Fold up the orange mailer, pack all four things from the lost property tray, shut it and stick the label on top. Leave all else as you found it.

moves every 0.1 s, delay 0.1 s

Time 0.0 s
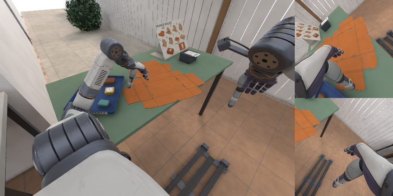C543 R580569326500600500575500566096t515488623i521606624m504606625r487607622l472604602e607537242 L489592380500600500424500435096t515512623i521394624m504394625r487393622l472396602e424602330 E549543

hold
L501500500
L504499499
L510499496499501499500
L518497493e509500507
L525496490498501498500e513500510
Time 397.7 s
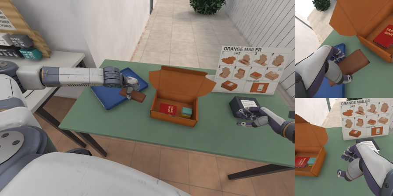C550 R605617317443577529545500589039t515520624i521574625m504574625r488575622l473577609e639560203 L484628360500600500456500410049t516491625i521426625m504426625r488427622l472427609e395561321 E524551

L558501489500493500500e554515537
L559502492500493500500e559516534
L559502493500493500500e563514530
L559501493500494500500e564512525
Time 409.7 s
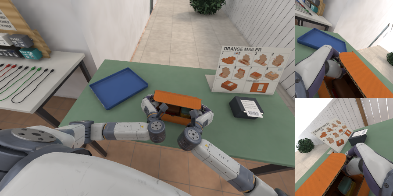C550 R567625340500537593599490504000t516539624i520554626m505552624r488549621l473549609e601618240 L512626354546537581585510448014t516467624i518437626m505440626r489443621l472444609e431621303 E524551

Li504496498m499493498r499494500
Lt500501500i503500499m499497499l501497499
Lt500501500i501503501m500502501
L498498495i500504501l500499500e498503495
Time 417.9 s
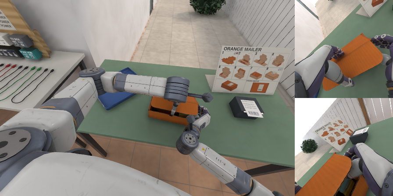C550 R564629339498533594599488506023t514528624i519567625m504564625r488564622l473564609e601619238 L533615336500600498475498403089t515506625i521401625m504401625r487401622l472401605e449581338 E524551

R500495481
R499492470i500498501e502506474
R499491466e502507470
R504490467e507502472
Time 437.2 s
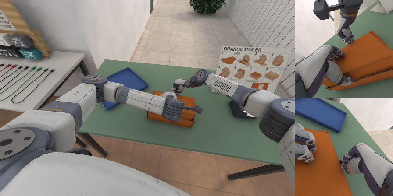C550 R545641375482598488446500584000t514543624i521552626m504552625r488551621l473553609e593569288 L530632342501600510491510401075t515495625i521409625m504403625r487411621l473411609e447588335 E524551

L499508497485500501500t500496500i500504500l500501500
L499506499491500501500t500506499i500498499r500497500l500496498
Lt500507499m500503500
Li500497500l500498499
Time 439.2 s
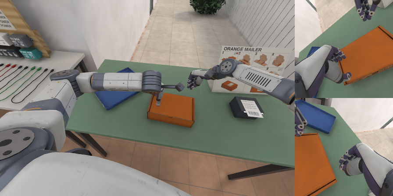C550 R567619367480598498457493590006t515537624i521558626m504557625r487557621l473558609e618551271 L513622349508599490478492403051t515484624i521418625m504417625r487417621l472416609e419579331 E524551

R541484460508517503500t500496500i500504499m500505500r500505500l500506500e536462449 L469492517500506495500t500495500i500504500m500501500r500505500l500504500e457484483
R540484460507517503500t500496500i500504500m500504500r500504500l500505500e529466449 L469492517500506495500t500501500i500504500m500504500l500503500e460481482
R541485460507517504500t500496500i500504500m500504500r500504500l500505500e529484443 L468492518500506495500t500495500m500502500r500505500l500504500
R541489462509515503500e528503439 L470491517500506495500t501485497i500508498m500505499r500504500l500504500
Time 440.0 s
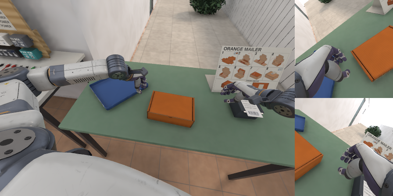C550 R600610341479592532496466594024t514528624i521566625m504567625r487567621l473569609e639549227 L490615362519597488463496407032t515476624i521429626m504427625r487429621l473427609e392566316 E524551

R553507479516506499500t501497500i500503500m500503500r500503500l500503500 Lt501492499i500505499m500502500
R548507480514505499500 Lt500501500i501500500m500502500
R543507482512505499500 Li500499500
R538505485511504499500t500498500i500502500m500502500r500502500l500502500 Li500498500
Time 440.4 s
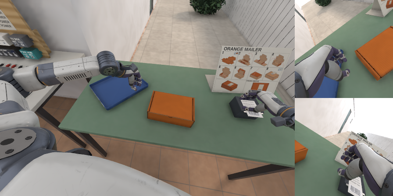C550 R619612334483585551502449586030t515525624i521570625m504570625r487570621l473572609e640560210 L487614364521597487460497408028t515473624i521431625m504429625r487429621l473427609e390565315 E524551

R537506485511504499500
R538505485512504499500m500501500
R541507483512505499500t500498500i500501500m500501500r500502500l499502500
R547507481514506499500m500501500
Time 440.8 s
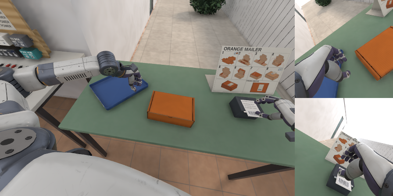C550 R634614328487576564505436577033t515523624i521571625m504571625r487572621l473574609e638569201 L487614364521597487460497408031t515477624i521430625m504430625r487429621l473427609e390565314 E524551

R546507482513505499500
R530505488509503499500
hold
hold
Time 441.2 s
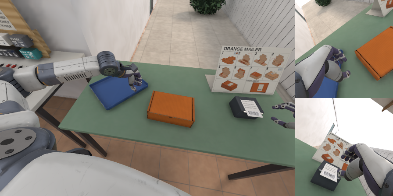C550 R648616323491566575508426567035t515522624i522572625m504572625r487573621l472575609e636572198 L487614364521597487460497408031t515477624i521430625m504430625r487429621l473427609e389565315 E524551

hold
hold
hold
hold
R499499500
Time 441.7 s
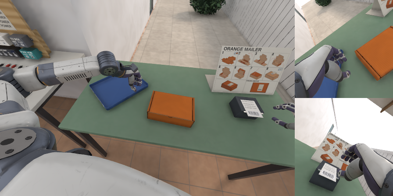C550 R648616323491566575508426567035t515522624i522572625m504572625r487573621l472575609e636572198 L487614364521597487460497408031t515477624i521430625m504430625r487429621l473427609e390565315 E524551

hold
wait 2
Ri499501500
Rt500494502i499507502m500494497r500497499
Rt500483502i497519502m501479483r501484491l502490498
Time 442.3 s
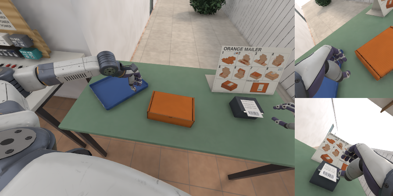C550 R648616323491566575508426567038t515520625i521574626m504571624r487573621l472575609e636572198 L487614364521597487460497408031t515477624i521430625m504430625r487429621l473427609e390565315 E524551

Rt500476501i495525500m501475467r502469472l505475488
Rt500475498i495524497m501482461r502472454l507465466
Rt500483497m501493470r502486461l504477459
Ri499506498m501498484r501498477l501493469
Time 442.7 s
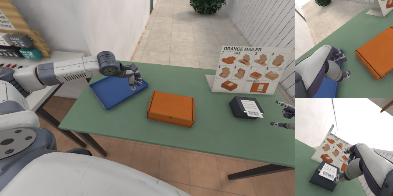C550 R648616323491566575508426567067t515492624i516603625m505544581r490539575l479539576e636572198 L487614364521597487460497408031t515477624i521430625m504430625r487429621l473427609e390565315 E524551

Rt500496499l500500485
Rm500499498r500501496
Rr500500498l501499497 E496500
Rm500500499r500500499l500500498 E476500
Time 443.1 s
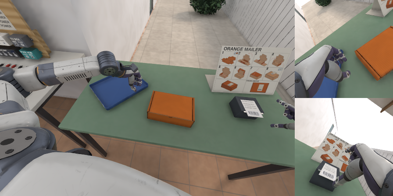C550 R648616323491566575508426567071t515488623i515605624m506543575r490540566l479539561e636572198 L486614364521597487461497408031t515477624i521430625m504430625r487429621l473427609e390565314 E523551

E445500
E412499
E390499
E388499
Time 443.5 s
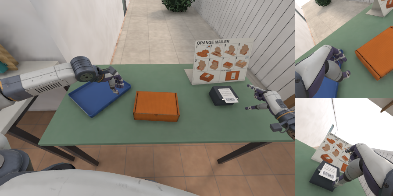C550 R622616355474566570492426567072t515488623i515605624m506544574r490540566l478539560e640572230 L456614356524597493483497402031t515477624i521430625m504430625r487429621l473427609e373565286 E510550

E404499
E437499
hold
hold
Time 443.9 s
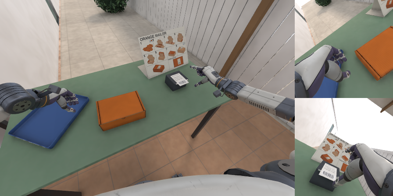C550 R566616392449566555467426559072t515488623i515605624m506544574r490540566l478539560e630572283 L411614329525597502522497403031t515477624i521430625m504430625r487429621l473427609e362565232 E488550

hold
hold
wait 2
R500503500t501503501i500498501
R500505500t500506502i500494502r500500499
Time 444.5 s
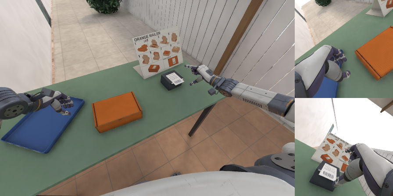C550 R563616392448566554466426558071t515488623i515605624m506544574r490540566l478539560e629572285 L410614328525597503523497403031t515477624i521430625m504430625r487429621l473427609e362565231 E487550

R500507500t500504501i500496501r500501500
R499506500t500506501i500495501
R499506500t500510502i500491502m500500499r500500499l501500499
R499506501t500503500i500501499m501500500r500499500l501500500
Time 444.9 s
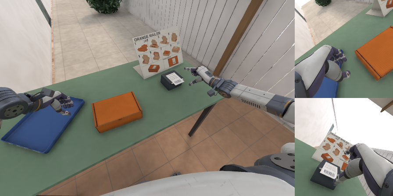C550 R563618392448566554466426558060t515494625i516595627m506544574r490541566l478539560e629573285 L410614328525597503523497403031t515477624i521430625m504430625r487429621l473427609e362565231 E487550

R500507501i500504498m500500501
R500507500t500503499i500500498m500500501r500500501
R500507500500501500500t500503501i500501500m500500499r500501500
R499506500t500502499i500505498m500500499
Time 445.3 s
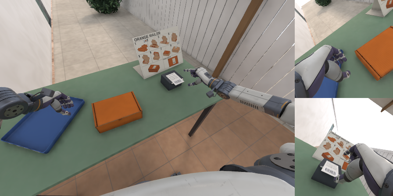C550 R563621393448566554467426558053t515500625i516592627m506544575r490540566l479539559e628575286 L410614328525597503523497403031t515477624i521430625m504430625r487429621l473427609e362565231 E487550

R499506500t500502499i500496498m499500500
R499506500t500498500i499500500m500500501
R500507500t500510501i500489500m500500498r500500498l500501498
R500507501t500509499i500497498m501500500r499500500l499500500
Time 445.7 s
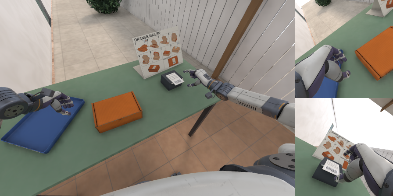C550 R563623393449566555467426558050t515502626i515591627m506544574r490541565l479539559e627577286 L410614328525597503523497403031t515477624i521430625m504430625r487429621l473427609e362565231 E487550

R500507500t500505498i500496498m500500501r500500501l500500501
R499507500t500504499i500496499
R499506500m499500500l501500500
R499506501t500513499i501486499m500500497r500500497l500500498
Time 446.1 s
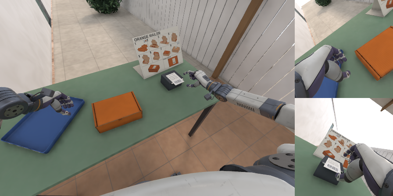C550 R563626393449566555467426558037t515511625i515583626m506544574r490540566l479539560e627578286 L410614328525597503523497403031t515477624i521430625m504430625r487429621l473427609e362565231 E487550

R500506501t500503500i500496500m501500500r499500500l500499500
R500507500t500503500i500495500m500500501r500500501l500500501
R500507500t500502500i499498500l500500501
R499506500i500495500
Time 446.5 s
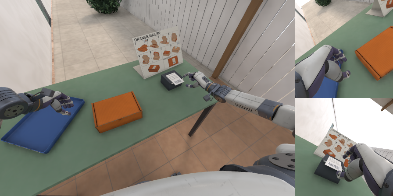C550 R563628393449566555467426558027t515517624i515575625m506544574r490540566l479539560e626580287 L410614328525597503523497403031t515477624i521430625m504430625r487429621l473427609e362565231 E487550

R499506501t500504500i500495500
R499506500t500504500i500495500
R500507500t500504500i500495500
R500506500t500504500
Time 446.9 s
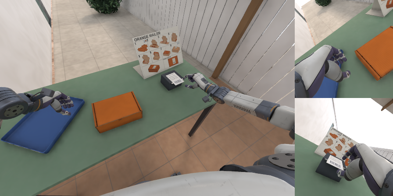C550 R562631393449566555467426558020t515522624i515569626m506544574r490540566l478539560e625581287 L410614328525597503523497403031t515477624i521430625m504430625r487429621l473427609e362565231 E487550

Rt500504500
Rt500502500i500496499
Rt500508498i501490497m500500498r500500498l500500498
R500500500t500502500i500497500m501500500r500500499l501500500
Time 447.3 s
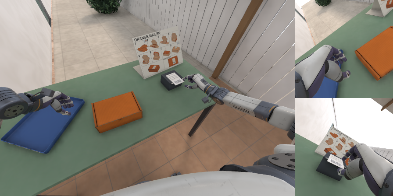C550 R562632393449566555467426558012t515527624i516564624m506544574r490540566l478539559e625582287 L410614328525597503523497403031t515477624i521430625m504430625r487429621l473427609e362565231 E487550

Rt500506499i500495499m500500499r500500498l501500499
R497503503t500497501i499506501m500500501r500500501l500500501
R492507509
R489510513
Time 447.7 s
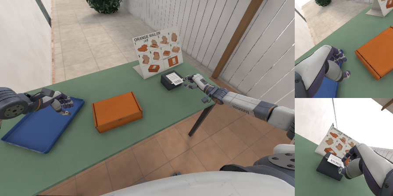C550 R561633394449566555467426558012t515527624i516565625m506544574r490540566l479539559e623583289 L410614328525597503523497403031t515477624i521430625m504430625r487429621l473427609e362565231 E487550

R488510514
R489510512
R490508511
R492506508
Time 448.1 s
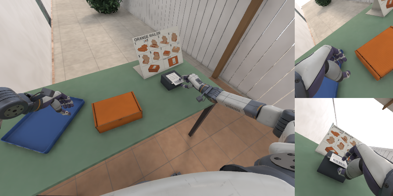C550 R557637399449566555467426558014t515526624i515567625m506544574r490540566l478539560e619587293 L410614328525597503523497403031t515477624i521430625m504430625r487429621l473427609e362565231 E487550

R496503504
hold
hold
Rt500505500i500497500
hold
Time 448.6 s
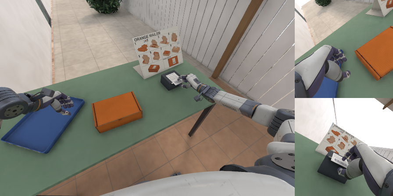C550 R556637400449566555467426558013t515527624i515567625m506544574r490540566l478539560e617588294 L410614328525597503523497403031t515477624i521430625m504430625r487429621l473427609e362565231 E487550

Rt500505500i500497500
Rt500504500i500497500
Rt500504500i500497500
Rt499504500i500496500
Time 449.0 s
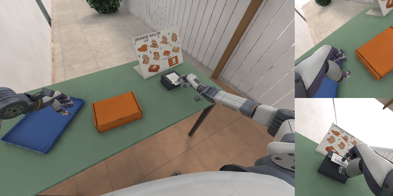C550 R556637400449566555467426558005t516533624i516563625m506543574r490540566l478539560e617588294 L410614328525597503523497403031t515477624i521430625m504430625r487429621l473427609e362565231 E487550

Rt499504500i500496500
Rt500504500i500496500
Rt500504500i500496500
Rt500504500i500496500
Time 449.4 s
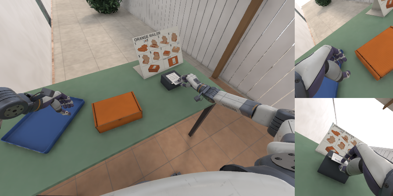C550 R556637400449566555467426558000t515538624i516558625m506543574r490540566l478539560e617588294 L410614328525597503523497403031t515477624i521430625m504430625r487429621l473427609e362565231 E487550

Rt500505500i500499500
Rt500502499i500498499
Rt500506498i501494498m500500498r500500498l501500498
Rt500504498i501493498m500500497r500500497
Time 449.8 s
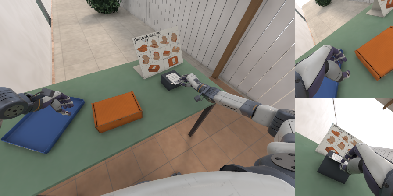C550 R556637400449566555467426558000t515540624i516558625m506544574r490540566l479539559e618588294 L410614328525597503523497403031t515477624i521430625m504430625r487429621l473427609e362565231 E487550

Rt500505498i501493498m500500497l501500497
Ri501494498m500500497r500500497
R500497500m500500497r500500497l500500497
R500489500t501503499m500500497
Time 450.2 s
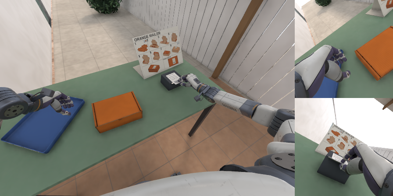C550 R556637400449566555467426558000t515541624i516557625m506544570r491540562l479539556e618588294 L410614328525597503523497403031t515477624i521430625m504430625r487429621l473427609e362565231 E487550

R500481501m500500497r499501498l500501498
R499474502
R498471503r500501499l500501499
R497469506t500503499r500501499
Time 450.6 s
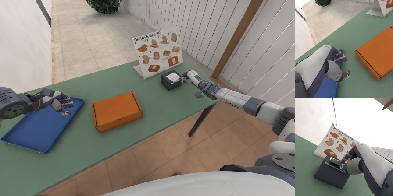C550 R555628401449566555467426558000t515542623i516554624m506544567r490541560l479540554e620584294 L410614328525597503523497403031t515477624i521430625m504430625r487429621l473427609e362565231 E487550

R496466507
R497462507
R497458506
R497456505
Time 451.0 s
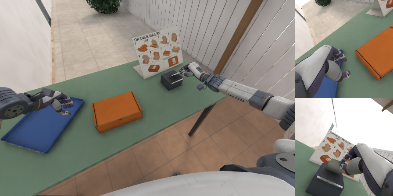C550 R554614403449566555467426558000t515542623i516554624m506544567r490542559l479540554e622577294 L410614328525597503523497403031t515477624i521430625m504430625r487429621l473427609e362565230 E487550

R498464504
R499480502
hold
hold
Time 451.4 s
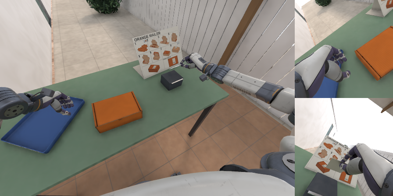C550 R553605405449566555467426559000t515542623i516554624m506544567r490542559l479540554e624572295 L410614328525597503523497403031t515477624i521430625m504430625r487429621l473427609e362565231 E487550

hold
R483501491501501500500
R466501481
R454502472501501501500
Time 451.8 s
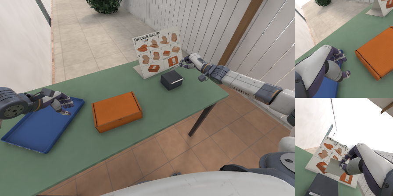C550 R547605401449566556467426558000t515542623i516554624m506544567r490542559l479540554e623578293 L410614328525597503523497403031t515477624i521430625m504430625r487429621l473427609e362565230 E487550

R456501472502501501500
R456502471502501501500
R457501473502502501500
R456500473
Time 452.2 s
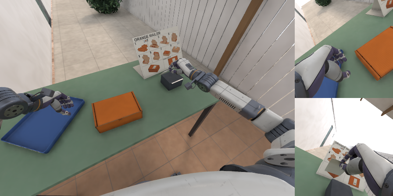C550 R531606391449564558469424557000t515542623i516554624m506544567r490542559l479540554e614600286 L410614328525597503523497403031t515477624i521430625m504430625r487429621l473427609e362565231 E487550

R456501473501502501500
R455500472502502501500
R455501472
R455500472502501501500
